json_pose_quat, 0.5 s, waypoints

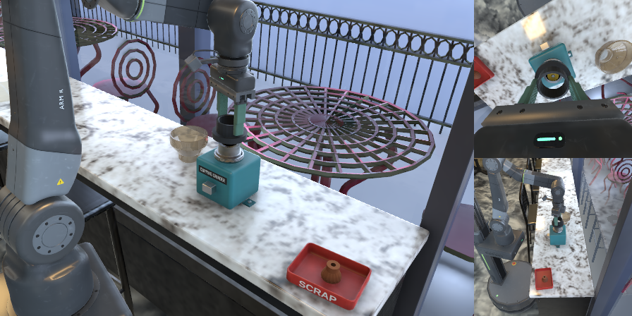R 478 32 182, 0 -1 -100, 6 100 -1, 58. Camera -8 -663 574, 52 70 -49, 82 -57 4
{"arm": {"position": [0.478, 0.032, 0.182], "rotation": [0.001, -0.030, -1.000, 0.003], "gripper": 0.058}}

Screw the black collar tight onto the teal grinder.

{"arm": {"position": [0.478, 0.031, 0.164], "rotation": [0.001, -0.026, -1.000, -0.001], "gripper": 0.048}}
